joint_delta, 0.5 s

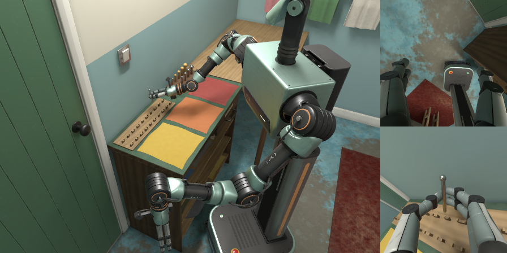R joints -46 71 100 106 33 81, 464 -561 911, 95 -18 -27, -28 -88 -38, 2, tips 0 -9 145, 12 10 146, -12 10 146. L joints 28 0 88 0 -115 90, 545 237 894, 0 0 -100, 0 -100 0, 126, tips 0 75 145, 12 -74 147, -12 -74 147. Torso joints 741. Base. Camera 581 764 1828, -19 -73 -66, -97 24 1

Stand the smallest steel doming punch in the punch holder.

R469440508607697326498t500513494i500489495m500491496 L500500499500500500500 B500500500
